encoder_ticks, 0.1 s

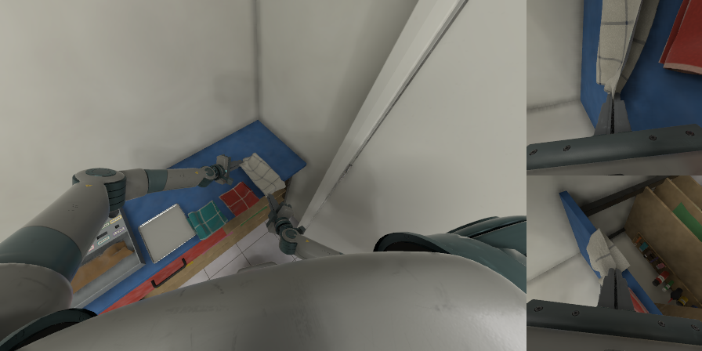R joints -8 23 -48 103 -54 -48 26, 479 -126 805, 89 4 -45, -39 59 -71, 2. L joints 59 18 -114 67 -38 -15 -142, 708 -16 807, 57 -59 -57, -51 29 -81, 2. Torso joints 896. Base. Head -12 58. Camera 122 -15 1607, 51 -11 -85, -21 -98 0
1954,2312,1499,3225,1434,1503,2339,2,2715,2256,752,2814,1614,1882,432,2,896,0,0,2048,1911,2709

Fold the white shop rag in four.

1953,2309,1495,3215,1417,1509,2342,0,2689,2273,798,2807,1557,1913,437,0,896,0,0,2048,1911,2709
